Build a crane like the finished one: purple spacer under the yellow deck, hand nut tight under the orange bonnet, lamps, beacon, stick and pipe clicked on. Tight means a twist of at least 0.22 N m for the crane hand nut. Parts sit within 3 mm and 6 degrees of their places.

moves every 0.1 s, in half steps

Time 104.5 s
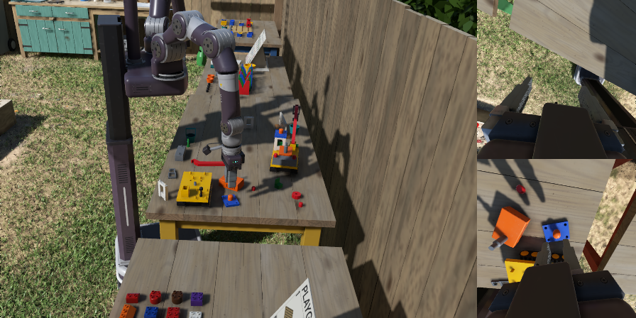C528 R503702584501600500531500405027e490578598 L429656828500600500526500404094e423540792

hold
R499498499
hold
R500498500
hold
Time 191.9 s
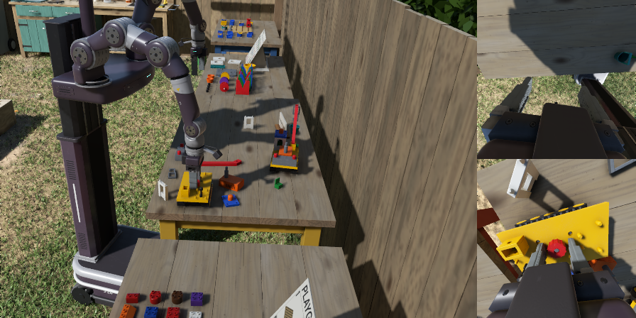C528 R470708590500600500510500599046e443587600 L456656785500600500474500403094e431541756

hold
R499498499
R499498499501494499500
R499498499501454499500
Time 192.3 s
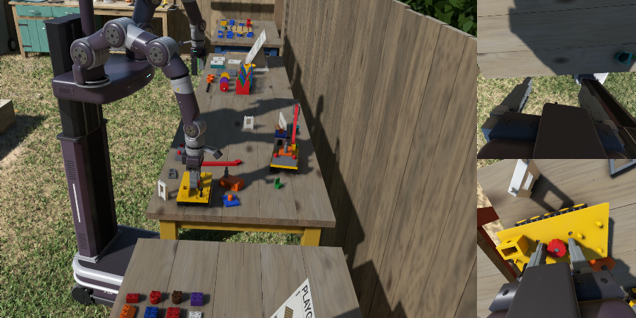C528 R470707590500600501504499600046e443587600 L456656785500600500474500403094e431541756

R499498499500412500500
R497500500499394499500
R497500500501390499500
R499498499501390499500
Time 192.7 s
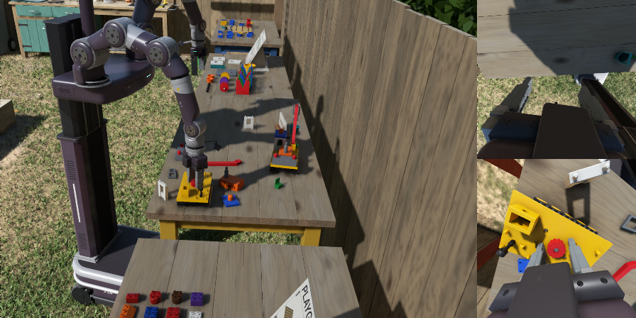C528 R471707590500600500431499572046e443587600 L456656785500600500474500403094e431541756

R499498499501392499500
R497500500501392499500
R497500500501390499500
R499498499500390500500
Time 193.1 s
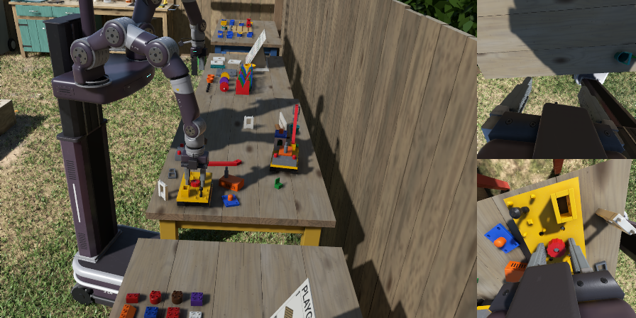C528 R471708590500600501400500497046e443587600 L456656785500600500474500403094e431541756

R499498499500390500500
R499498499501392499500
R497500500501392499500
R497500500501390499500
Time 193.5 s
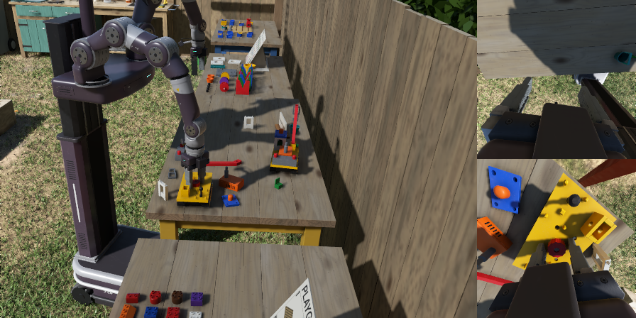C528 R470708590500600501436500424046e443587600 L456656785500600500474500403094e431541756

R499498499501390499500
R499498499500392497500
R499498499499390499500
R497498500500390500500
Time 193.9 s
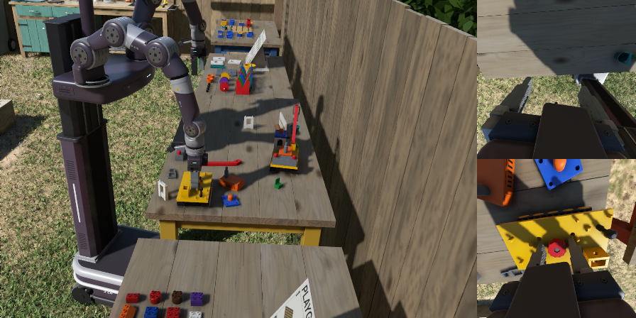C528 R471707590500600500514500401046e443587600 L456656785500600500474500403094e431541756

R497500500500392500500
R499500499501392499500
R499498499501398499500
R497498497500436500500
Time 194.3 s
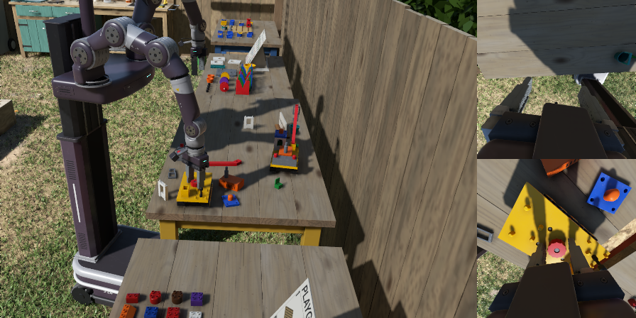C528 R471707590500600501579501438046e443587600 L456656785500600500474500403094e431541756

hold
hold
R497498500500500500460
R497498500501500499460
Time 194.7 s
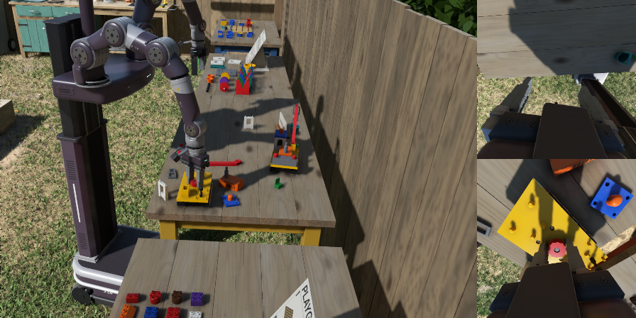C528 R471707590499600501581501441032e443587600 L456656785500600500474500403094e431541756

R497500500501500499462
hold
hold
R499506499
R497512500500508500500
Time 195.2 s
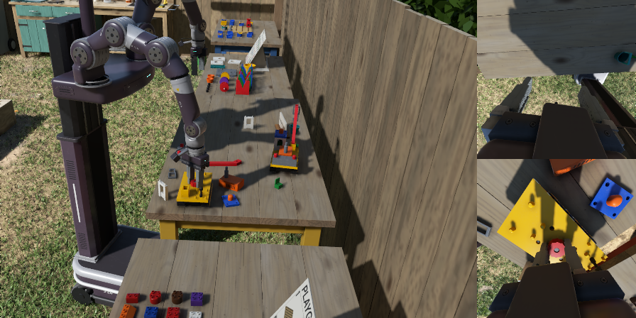C528 R471707590499600501581501441032e443587600 L456656785500600500474500403094e431541756

R497514500499546499500
R497514500500588500500
R497514500500606500500
R497514500500610500500
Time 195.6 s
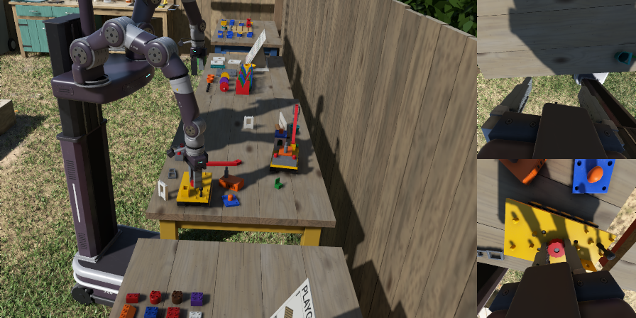C528 R471707590500600500538500408032e443587600 L455656785500600500474500404094e431541756

R497514500501610501500
R497514500501610501500
R497514500501610501500
R497514500501610501500
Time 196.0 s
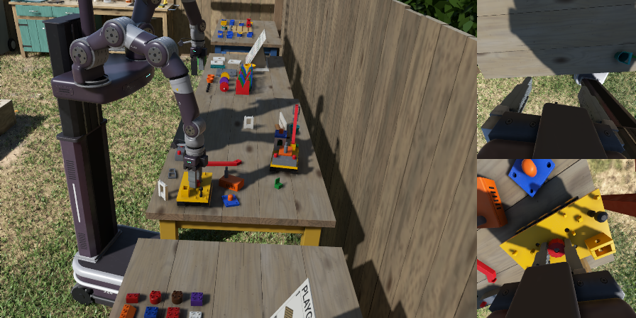C528 R471707590501600500458500409032e443587600 L455656785500600500474500403094e431541756

R497514500501610501500
R497514500501610501500
R497514500501612501500
R497514500501612501500
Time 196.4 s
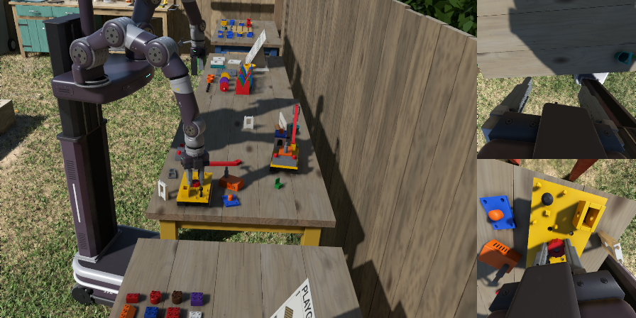C528 R471708590501600500405501470032e443587600 L455656785500600500474500403094e431541756

R497514500503610503500
R497512500503602503500
R497512500501566501500
hold
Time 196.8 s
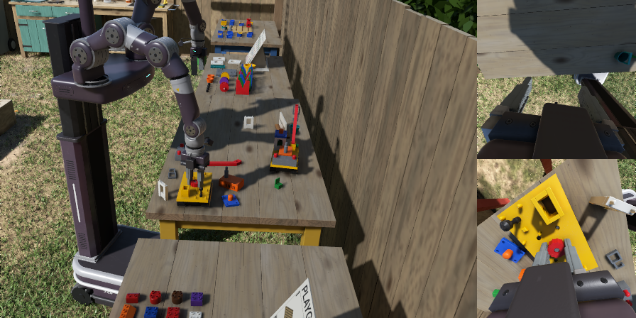C528 R471708590500600500407500536032e443587600 L455656785500600500474500403094e431541756

hold
hold
hold
R497512500501518501500
R497512500501532501500
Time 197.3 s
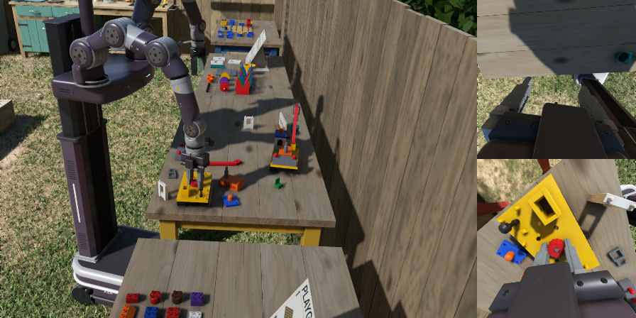C528 R471708590500600500409500542032e443587600 L455656785500600500474500403094e431541756

R497512500500524500500
hold
hold
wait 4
R496506498
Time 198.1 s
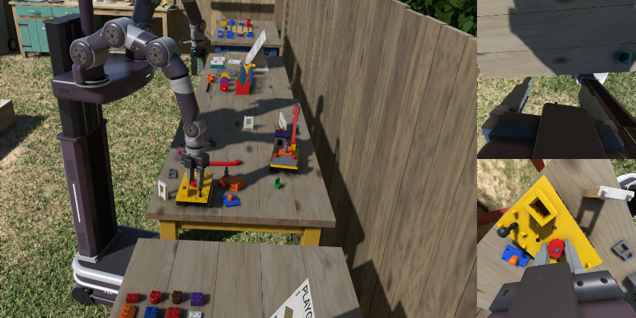C528 R471708590500600500413500550032e444587600 L455656785500600500474500403094e431541756

R496500498
hold
hold
hold
R497500500501502501500
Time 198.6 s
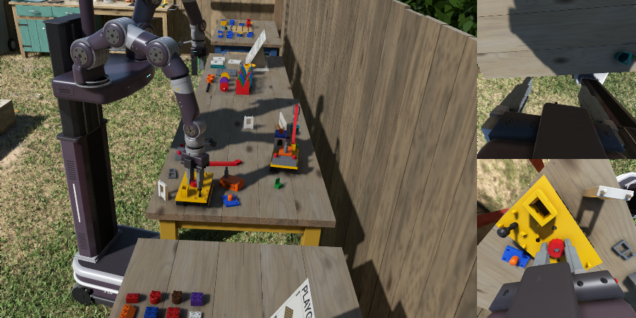C528 R471708590500600500414500551032e443587600 L456656785500600500474500403094e431541756

hold
hold
hold
R497500497501500501510
R497500497501500501509
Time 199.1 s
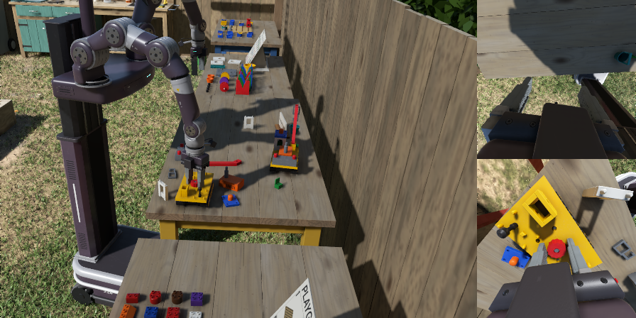C528 R470708590500600500414500551042e443587600 L456656785500600500474500403094e431541756

R499498499
hold
R497492500
R497484500
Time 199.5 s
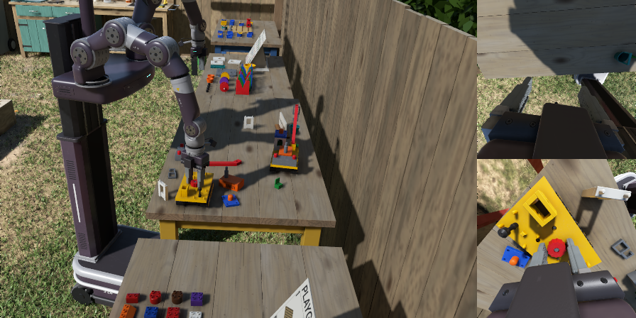C528 R470707590499600501414499551041e443586600 L456656785500600500474500403094e431541756

R499474499
R499466499
R499464499
R499468499
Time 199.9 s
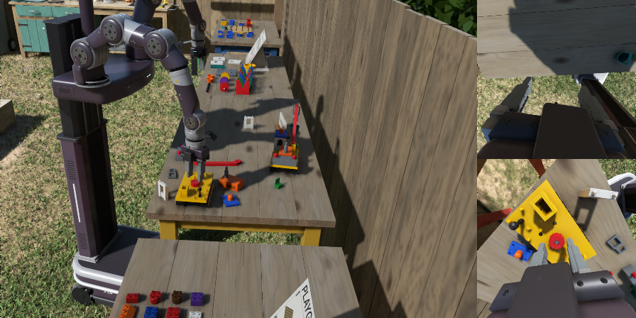C528 R471700590500600501414499551041e442580600 L456656785500600500474500403094e431541756

R497478500500500500500
hold
hold
hold
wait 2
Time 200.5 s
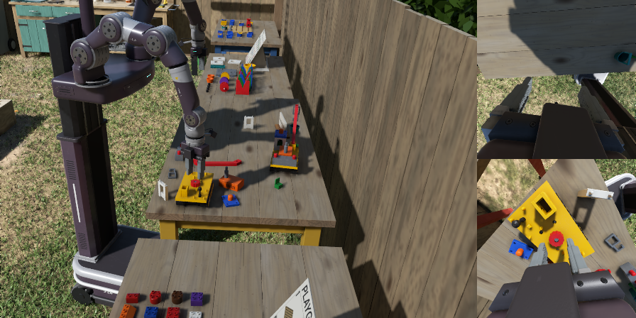C528 R471698590500600500414499551041e442578601 L456656785500600500474500403094e431541756

L495496477500504500460
L494494453500510500500
L492500430500516500500
L490506413500520500500
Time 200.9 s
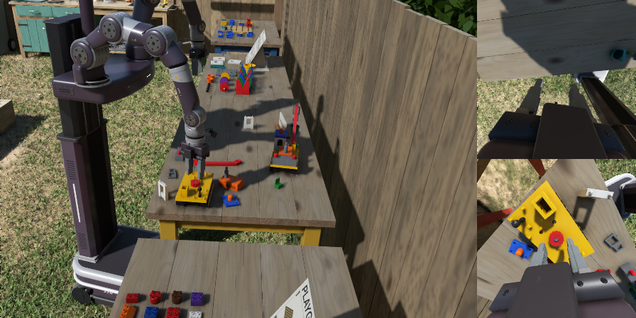C528 R471698590500600500414500551041e442578601 L455656776499600500467500406054e431539751

L490510405500524500500
L489514401499526499500
L489516401499530499500
L489516401497532500500
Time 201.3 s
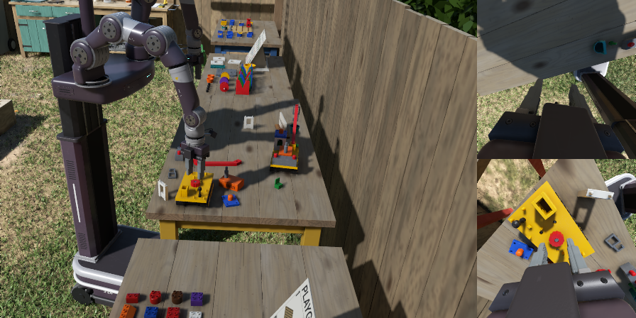C528 R471698590500600500414500551041e442578601 L453659755500600501449501414054e433537741

L490518399497532500500
L490518399499534499500
L489520401499536499500
L489522401499536499500
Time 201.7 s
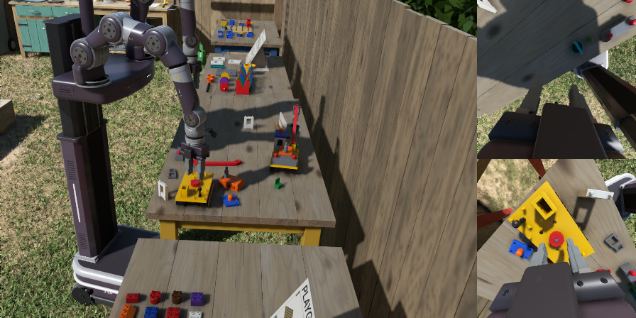C528 R471698590500600500414500551041e442578601 L451664733500600500429500430054e438538729

L489524401499536501500
L490524402499536501500
L494524404500536500500
L494526404499536499500
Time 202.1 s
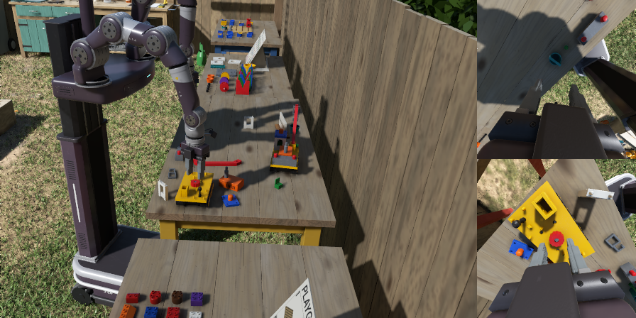C528 R471698590500600500414500551041e442578601 L449670712499600501412500452054e444543712

L494530404499534499500
L494534406497534500500
L496540408497532500500
L495548414499530499500
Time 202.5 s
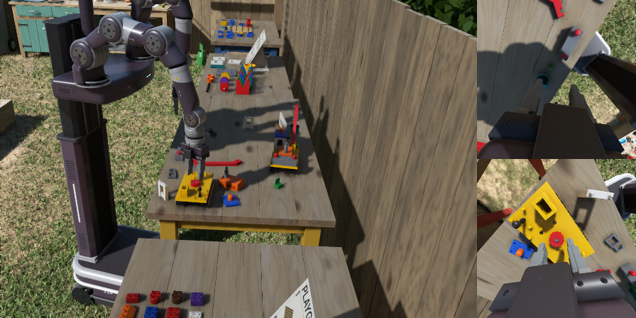C528 R470698590500600500414500551041e442578601 L447679691500600501403500476054e442552694

L497558421499530499500
L498566431497528500500
L499572449497522500500
L500572467499518499500
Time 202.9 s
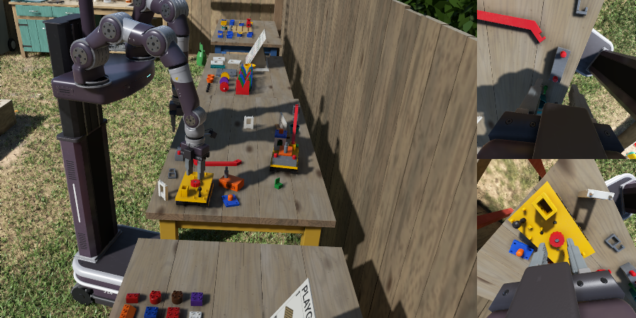C528 R471698590500600501414500551041e442578601 L446694677499600501400499496054e442567681

L499562484499512499500
L500546494499506499500
L499524499
Le472512526
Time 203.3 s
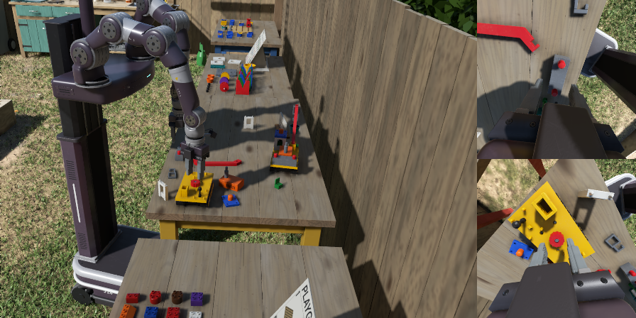C528 R471698590500600501414499551041e442578601 L446704674500600501400500501054e443577677

Le472506529
Le477504525
Le480504522
Le480504522
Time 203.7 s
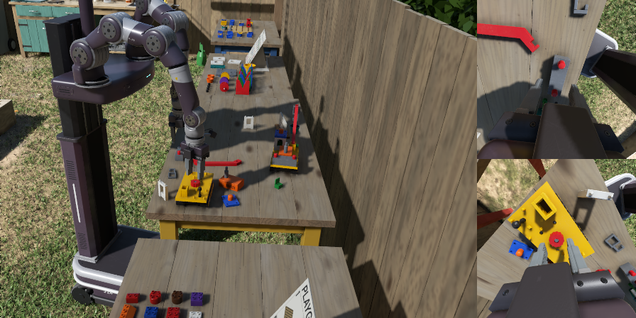C528 R470698590500600501414499551041e442578601 L446704674500600500400500502054e443577678

Le478504521
Le478504521
L499500501
Le478504521
Le478504521
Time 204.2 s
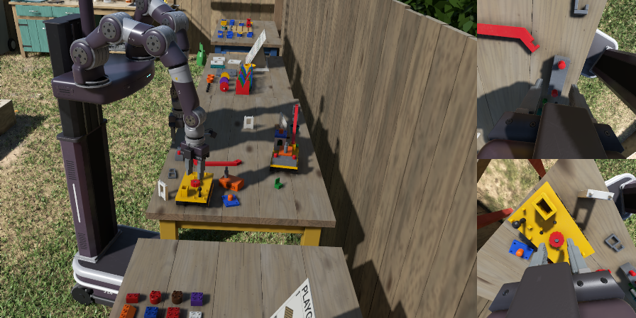C528 R470698590500600501414499551041e442578601 L446704674500600500400500501054e442578678

Le481502518
Le485502514
L499498501
Le487502512
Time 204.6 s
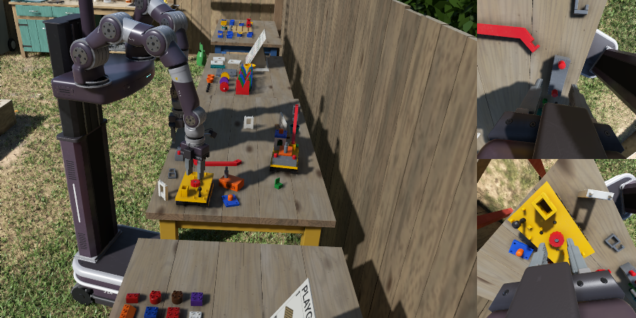C528 R470698590500600501414499551041e442578601 L446704674500600500400500501054e441578679

hold
hold
L496518501499502499500
L493536501499504499500e512536486
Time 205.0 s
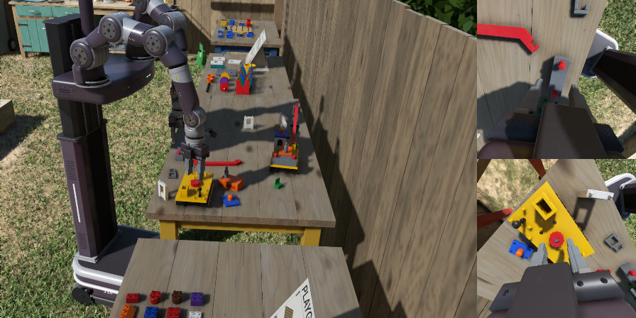C528 R470698590500600501414499551041e442578601 L446706674500600500400500502054e441579679

L494546503500504500500
L499546501
L499538501
L497526503
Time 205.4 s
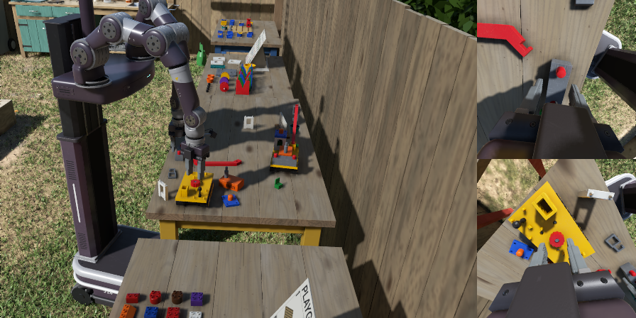C528 R471698590500600501414499551041e442578601 L446716674500600500400500504054e443589677

L497512503
hold
hold
L499498501500500500460
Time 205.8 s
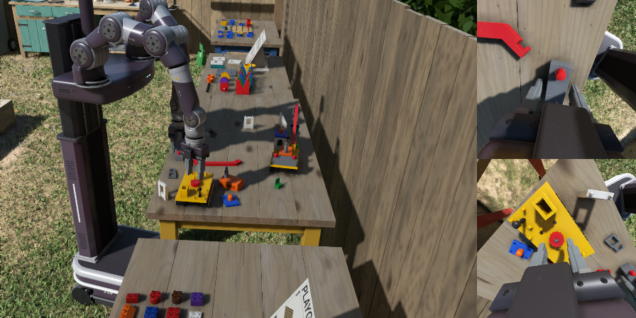C528 R470698590500600501414499551041e442578601 L445718674500600500400500504054e443591677

L499498501500500500460
L499500501500500500464
hold
hold
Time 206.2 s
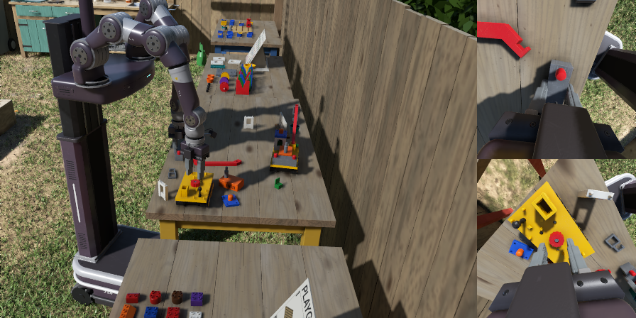C528 R470698590500600501414499551041e442578601 L445718674500600500400500504035e443591677

hold
R499478501 L499480501
R499456501 L499458501
R497436503e493478504 L499436501e499440501
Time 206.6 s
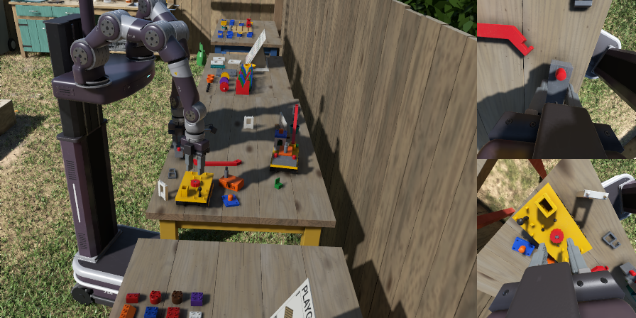C528 R470692590500600501414499551041e441574601 L445712674500600500400500504035e443586677

R497424503 L499424501
R499420501 L499420501
R499426501 L499426501
R499446501 L499446501
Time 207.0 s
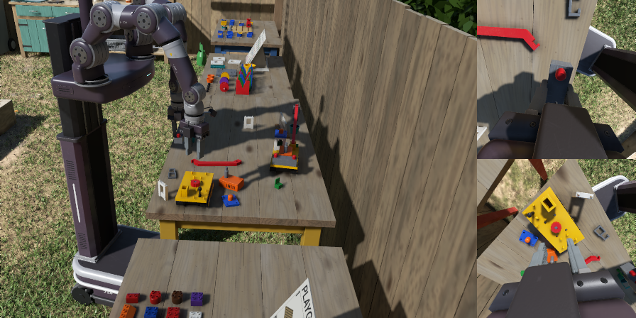C528 R471676590500600500414500551041e435561603 L445695674500600500400500504035e440570679

R499466501 L500468500
R499484501 L500484500
R500494500
hold
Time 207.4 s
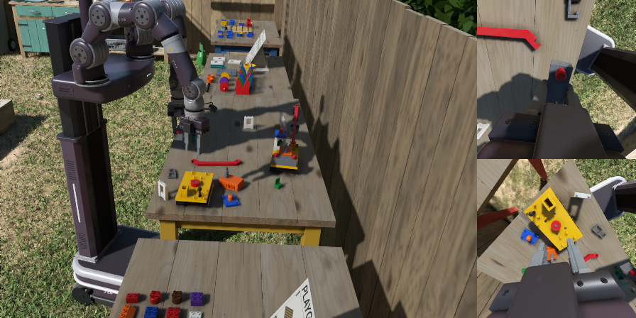C528 R470673590500600500414499551041e433558604 L445693674500600500400500504035e439566680

hold
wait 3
R498498504
hold
R499496501
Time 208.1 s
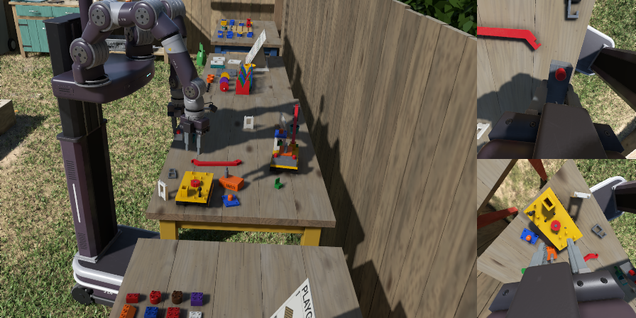C528 R470673590500600500414499551041e434558604 L445693674500600500400500504035e439566680

hold
R499498501
B502500497
B506500487
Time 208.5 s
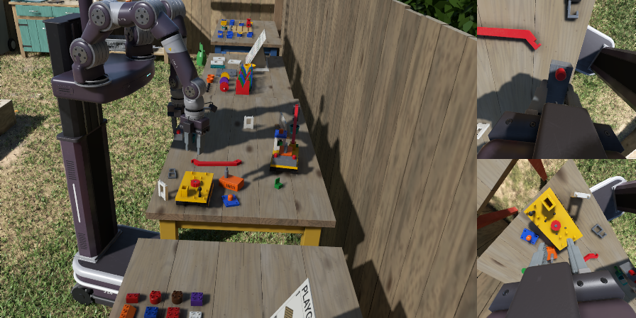C528 R470673590500600500414500552041e434558604 L445693674500600500400500504035e440566680

B512500472
B518500459
B523500447
B527500438
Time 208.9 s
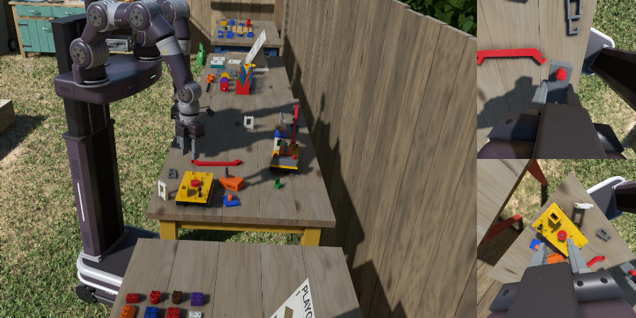C528 R467672577500600500421500561041e432558595 L452693664500600500401500516035e447566670

B530500432
B532499428
B531499428
B530499431
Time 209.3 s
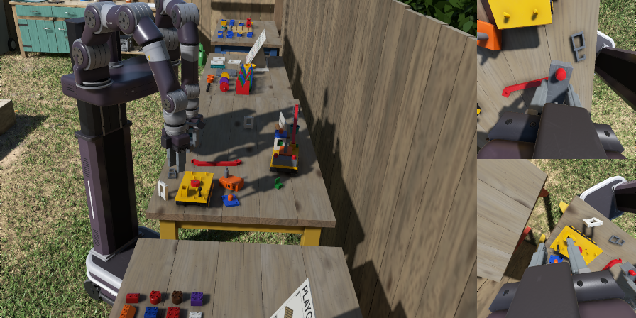C528 R457673554500600501436499577041e426558579 L461693642500600500407500537035e457566649

B527500437
B524500446
B519500457
B513500470
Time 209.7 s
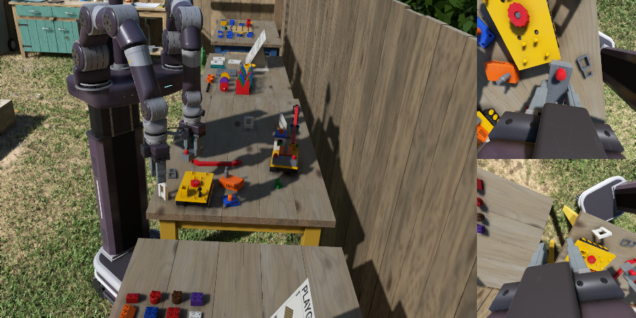C528 R445673538500600501450499587041e419558569 L464693624500600500415500552035e462566632

B507500484
hold
hold
hold
